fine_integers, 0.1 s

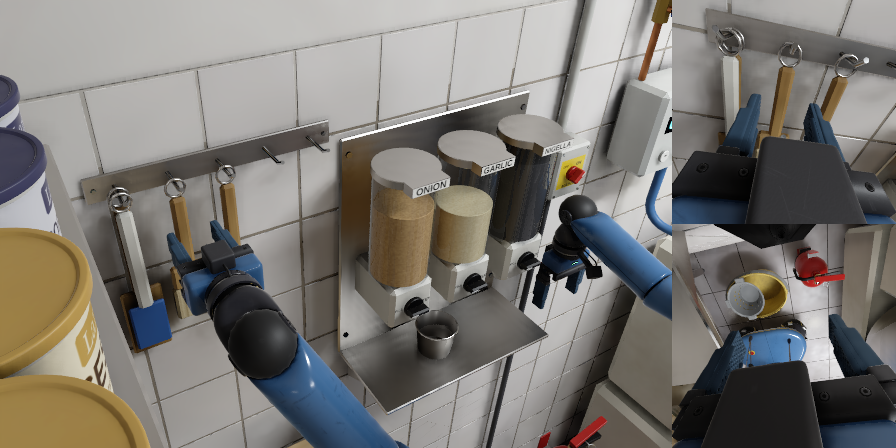R 682 -216 1011, 0 0 -100, 0 -100 0, 94. L 693 575 1447, 100 0 0, 0 -100 0, 50. Camera 14 743 1947, 71 -41 -58, -49 -87 0
68230,-21564,101119,31413,-1,-9,9400,69304,57483,144744,-22248,17,-22180,4992

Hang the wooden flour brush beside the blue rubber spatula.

68237,-21570,101115,31415,0,-5,9400,69879,57425,144695,-22231,0,-22192,4992
